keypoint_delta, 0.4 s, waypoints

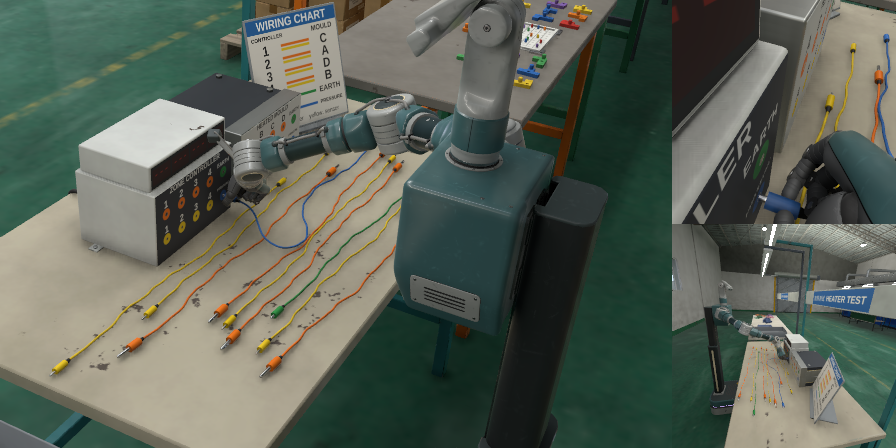R -163 1058 1769, -44 89 13, 45 9 89, 1, tips 17 36 105, 18 59 107, 6 45 63, -10 42 56, -22 42 51. Base. Camera 1948, 4 53 85, 100 -7 0

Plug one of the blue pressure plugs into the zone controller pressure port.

R488499500502500503498499495t504522485i505478485m500500500r500500500l500500500 B500500500
